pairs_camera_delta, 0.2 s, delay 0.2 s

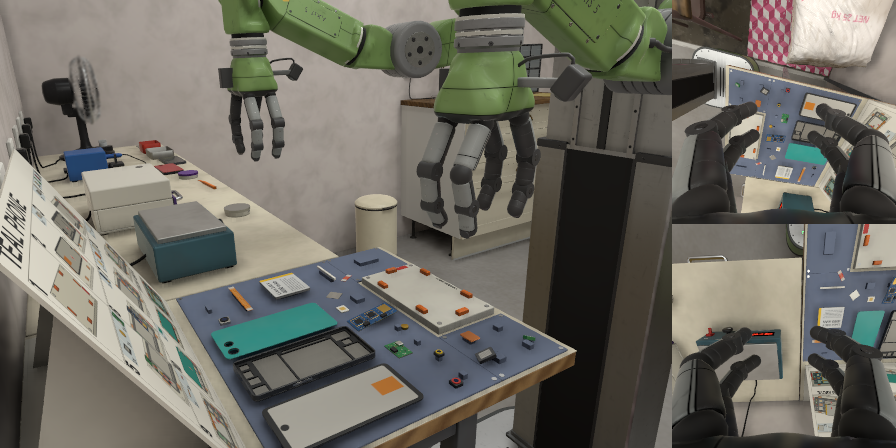R -135 -132 862, 4 95 32, 48 26 -84, 64, tips 18 -43 147, 18 37 147, -18 37 147, -18 -37 147. L 142 -16 498, 4 94 33, -75 24 -61, 65, tips 18 43 147, 18 -38 147, -18 -38 147, -18 38 147. Base. Camera 359, -4 -95 -32

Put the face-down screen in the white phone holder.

R: position x=+0 y=+0 z=+0 rotation rx=+0.0 ry=+0.0 rz=+0.1 grip=+1 thumb thumb_x=+0 thumb_y=+3 thumb_z=+0 index index_x=+0 index_y=+3 index_z=+1 middle middle_x=+0 middle_y=+3 middle_z=+1 ring ring_x=+0 ring_y=-3 ring_z=+1 | L: position x=-5 y=+10 z=-38 rotation rx=-1.3 ry=-33.7 rz=-11.6 grip=+1 thumb thumb_x=+0 thumb_y=-2 thumb_z=+1 index index_x=+0 index_y=-3 index_z=+0 middle middle_x=+0 middle_y=-3 middle_z=+0 ring ring_x=+0 ring_y=+3 ring_z=+0 | base forward=+0 left=+0 turn_left=+0.0
